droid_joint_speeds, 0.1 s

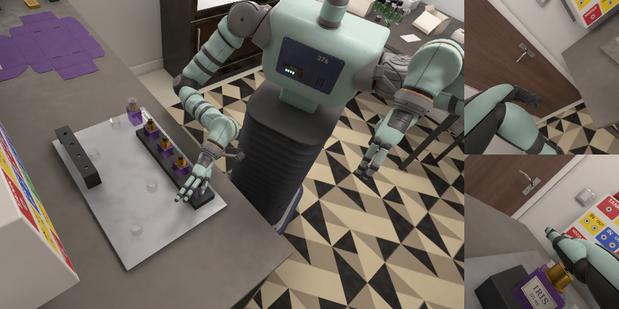R joints 32 31 -44 116 8 -86 87, 525 -107 52, 47 0 -88, 88 1 47, 25, tips 46 87 63, 22 120 81, 4 129 86. L joints 99 90 -53 132 123 -106 101, 414 228 355, 0 0 -100, -100 0 0, 81, tips 13 10 103, 18 -89 104, 3 -90 105. Torso joints 229. Base. Camera 905 119 784, -60 -22 -77, -49 86 14

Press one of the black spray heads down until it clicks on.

[-0.02, 0.07, -0.05, -0.04, -0.04, 0.18, -0.02, 0.68, 0.000, 0.000, 0.000, 0.000, 0.000, 0.000, 0.000, 0.000, 0.000, 0.00, -0.01, 0.00, -0.01, 0.00, 0.00, 0.00, 0.00, 0.000, 0.000, 0.000, 0.000, 0.000, 0.000, 0.000, 0.000, 0.000, 0.000, 0.000, 0.000, 0.00]
